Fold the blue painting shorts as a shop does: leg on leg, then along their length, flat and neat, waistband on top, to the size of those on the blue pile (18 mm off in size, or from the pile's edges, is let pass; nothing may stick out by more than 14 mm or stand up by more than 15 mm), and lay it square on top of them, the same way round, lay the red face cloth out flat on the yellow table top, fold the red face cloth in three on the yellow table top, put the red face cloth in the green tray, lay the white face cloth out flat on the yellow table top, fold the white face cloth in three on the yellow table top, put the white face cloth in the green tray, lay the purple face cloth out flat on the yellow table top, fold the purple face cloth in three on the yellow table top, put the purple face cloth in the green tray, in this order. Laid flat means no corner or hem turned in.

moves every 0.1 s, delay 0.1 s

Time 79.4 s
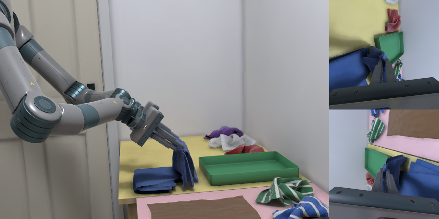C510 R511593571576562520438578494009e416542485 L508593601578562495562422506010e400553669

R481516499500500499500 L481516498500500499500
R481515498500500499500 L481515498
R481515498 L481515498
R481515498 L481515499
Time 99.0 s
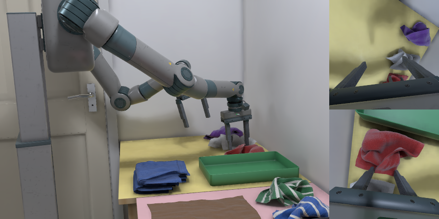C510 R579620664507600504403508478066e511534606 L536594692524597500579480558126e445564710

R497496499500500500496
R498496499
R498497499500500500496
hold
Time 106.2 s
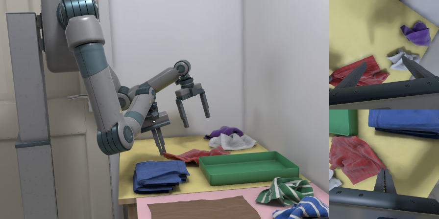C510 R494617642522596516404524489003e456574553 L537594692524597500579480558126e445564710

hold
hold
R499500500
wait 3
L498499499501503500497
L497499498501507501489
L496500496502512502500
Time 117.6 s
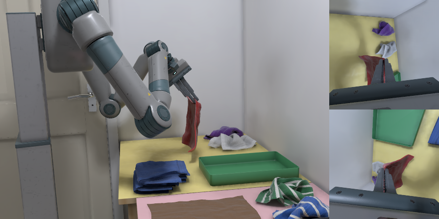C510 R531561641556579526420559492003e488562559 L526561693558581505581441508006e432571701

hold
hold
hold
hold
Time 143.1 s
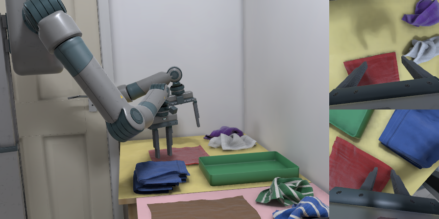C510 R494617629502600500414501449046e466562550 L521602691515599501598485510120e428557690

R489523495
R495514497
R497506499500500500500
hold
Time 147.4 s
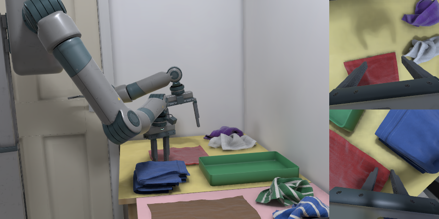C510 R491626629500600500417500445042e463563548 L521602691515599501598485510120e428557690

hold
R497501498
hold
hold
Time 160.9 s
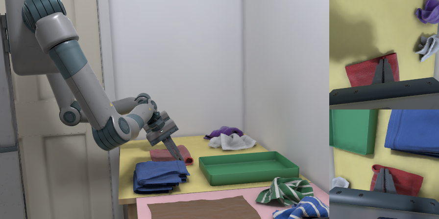C510 R513623632549587506414550490003e455568547 L506624686549587506586451511003e389575686

R499497500500500499516 L499497499500501499517
R498496500 L498496499
R497496499500499500522 L497496500501500499506
R496495499 L495495499
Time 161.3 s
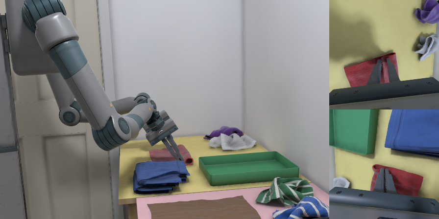C510 R513622632550586506414550490003e455568547 L506623685550587505586450510025e388575686

R494495498500500500528 L493495499500500500507
R491493498 L490493498
R488491498500500500508 L488492498500500500508
R485488498 L485488498
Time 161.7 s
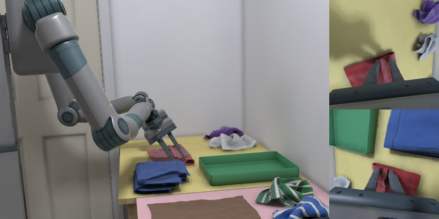C510 R511621631550586506414550490039e454568546 L504621685550586506586450510040e386575687

R484485498500500500518 L484485498500500501517
R482482498499500504500 L483481498499500505500
R482481498498500509517 L482481498499500510518
R481483498498500513500 L481481499498500513500
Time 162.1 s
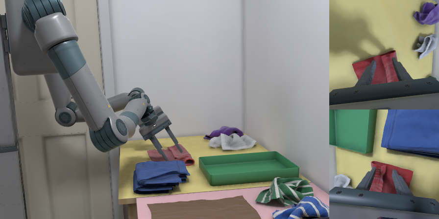C510 R505616631548588506413548489071e453569545 L498616685548588506587452510071e383576687

R481485498498500515518 L481483499498500514517
R479488498498500515500 L481486499498500515500
R480489498498500515517 L480489498498500515517
R479492498497500515500 L480492498498500515500e522495500
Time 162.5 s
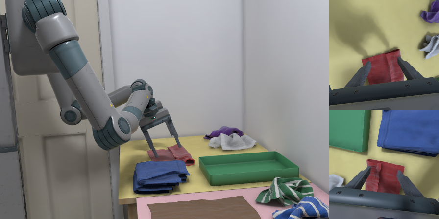C510 R499611630532594504406533488106e455568548 L492611685533594504594467511106e389574689

R481494498497500514500 L481494498498500514500e519495499
R486496498498500510500 L487496499498500510500e515496499
R492498499 L493498499499500506500
hold
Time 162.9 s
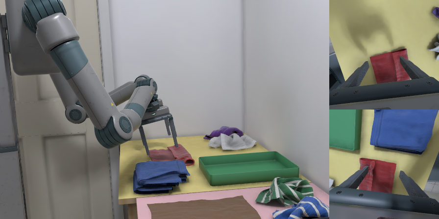C510 R493609630518598502402519488110e456567551 L487609684519598502598481511109e394573689

hold
L499499500
L499499500
R498501499500500501487 L496500499500500500488
R494503498500500502500 L491503497500499502500
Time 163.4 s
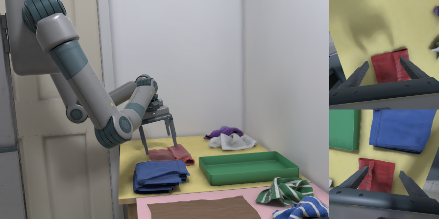C510 R493609630518598502402518488110e456568552 L487609684517598502598483511109e395573689

R489507496500499504469 L484507495500498504473
R484512494499498506500 L479512494499498506500
R484516494499498507473 L478516494499497507474
R486519495499498508500 L481519495499497508500
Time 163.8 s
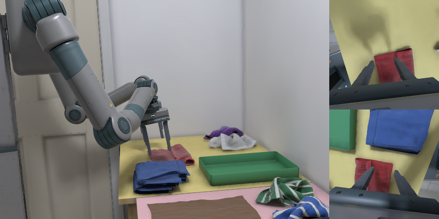C510 R490612629514599502402514487071e454568551 L483611683514599502598486513070e394574688

R490521497499498508494 L487521496499497508494
R493523498499498507500 L492523498499498507500
R496522499499499506497 L496522499499499506497
R498519499499500504500 L498519500499500504500
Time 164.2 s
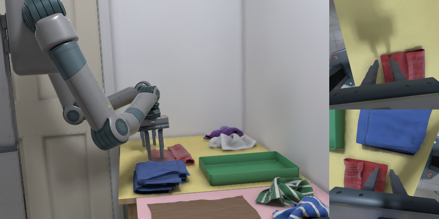C510 R487619628504600501401504484039e453569550 L478619682505600501599495516039e393574687

R500514500 L500513500499500503500
R500507500500500501500 L500507500
hold
hold
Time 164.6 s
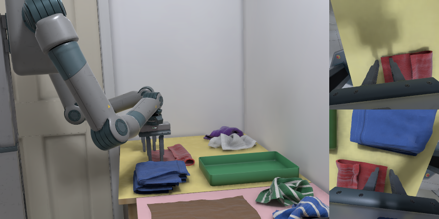C510 R486624628501600500401501484036e453569551 L478624682500600500599500516036e394574687

hold
hold
R499500500 L499501500
R499501500 L499502500
L499503500
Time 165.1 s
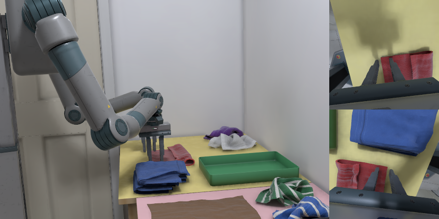C510 R486624628500600500401500484036e453569551 L478625682500600500599500517036e394574687

L499502500
R499500499 L499502499
R499501499 L499502499
R499502499 L499502499
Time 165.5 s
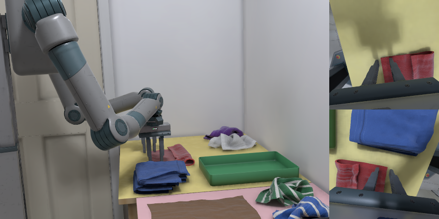C510 R486625628500600500401500484036e452569551 L478626682500600500599500516036e394574687

R500502500
R500502500
R500502500 L499501500
hold
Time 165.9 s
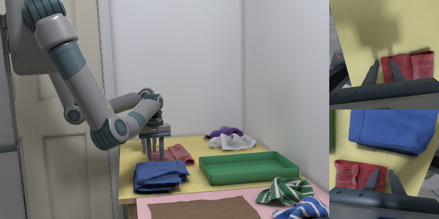C510 R486626628500600500401500484036e452569551 L478626682500600500599500517036e394574687

R499501500500500500495 L499502500500501500495
R500500500 L500501500
R501501500500500500491 L501501500500500500494
R502501500 L501501500
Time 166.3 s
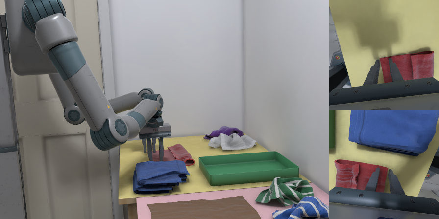C510 R487626628501600500401501484025e452569551 L478626682501600500599499516026e394574687

R502501500500500501493 L502501500500500501493
R503501500 L502502500
R503501500500500500496 L502501500500500501496
R503501500 L503501500
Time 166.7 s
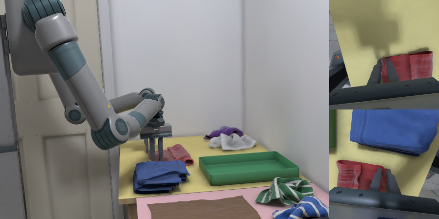C510 R488626628500600500401500484014e453569551 L479626682500600500599500516015e395573687

R502501500500500500495 L503501500500500500495
R503501500 L503501501
R503501500500500500497 L503501501500500500497
R503502500 L503501501
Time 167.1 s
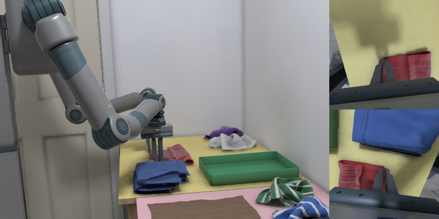C510 R489626628500600500401500484006e454569551 L480626682501600500599499516005e396573687

R503502500 L503501501
R503501500 L503501500
R503501500 L503501500
L502501500500500500490
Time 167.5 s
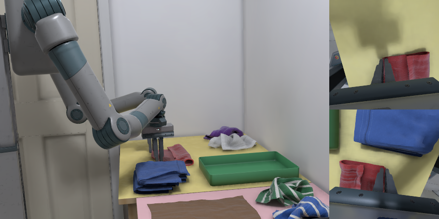C510 R490626629501600500401501484006e454568552 L481626683500600500599500516005e397573687

hold
R501501499
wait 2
R502497499499501501500 L501497500500500501500
R503493500499501502500 L503493500500500502500
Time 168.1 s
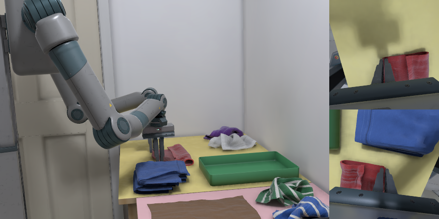C510 R490626629500600500401501484006e454568552 L481626683500600500599500516004e397573687

R507487501499500504500 L506487501499500503500
R509482502499500505500 L509481502499500504500
R512479502499500505500 L512479502499500505500
R514479502499500505500 L514479502499500505500
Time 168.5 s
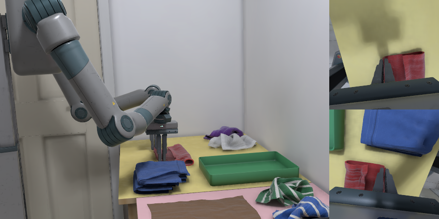C510 R493622629496600499401496484006e457567554 L484622683497600499599503516004e401571687

R516480503499500505500 L517480503499500506500
R518482504499500505500e525485511 L518482504499500506500
R519485504499500505500e530480509 L520484504499500506500
R521488503499500505500e534477506 L521488504499500505500
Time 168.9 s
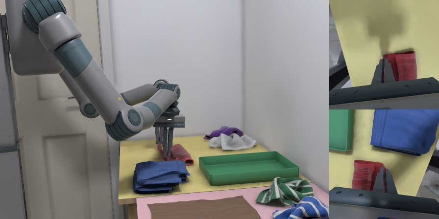C510 R499616630490599498402490484006e464563557 L490616684490599498598510516004e412567688

R521492503499500506500e533476507 L521492503499500505500
R522495503499500507490e528478511 L521496504499500506500
R523498504499500507500e523481516 L522499504499500506500
R523501504499500507500e518483519 L523501504499500506500
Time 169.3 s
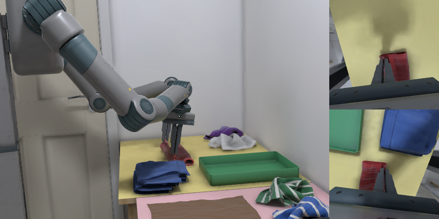C510 R506613631483598497403482484004e474556559 L497613685483598497597517516004e423561688

R522503504499500506500 L522503504499500506500
R520504504499500506500 L521504504499500506500
R519508504499500505500 L519507504499500506500
R517511503499500504500 L517511504
